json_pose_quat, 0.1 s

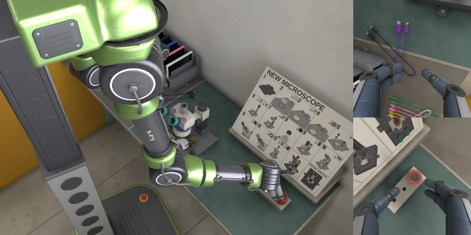R 539 -324 826, 34 -20 -92, -46 -89 2, 51, tips 0 -35 145, 12 34 147, -12 34 147. L 340 314 826, 17 7 -98, -91 -37 -18, 38, tips 0 28 146, 12 -27 146, -12 -27 147. Base. Camera -59 -692 1991, 28 56 -78, 89 -45 0
{"right": {"position": [0.539, -0.324, 0.826], "rotation": [0.056, 0.952, -0.230, 0.194], "gripper": 0.051, "thumb": [0.000, -0.035, 0.145], "index": [0.012, 0.034, 0.147], "middle": [-0.012, 0.034, 0.147]}, "left": {"position": [0.340, 0.314, 0.826], "rotation": [0.076, -0.825, 0.557, -0.051], "gripper": 0.038, "thumb": [0.000, 0.028, 0.146], "index": [0.012, -0.027, 0.146], "middle": [-0.012, -0.027, 0.147]}, "base": [0.000, 0.000, 0.000]}

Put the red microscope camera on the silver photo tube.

{"right": {"position": [0.558, -0.345, 0.810], "rotation": [0.062, 0.941, -0.254, 0.214], "thumb": [0.000, -0.034, 0.145]}, "left": {"position": [0.340, 0.313, 0.826]}}
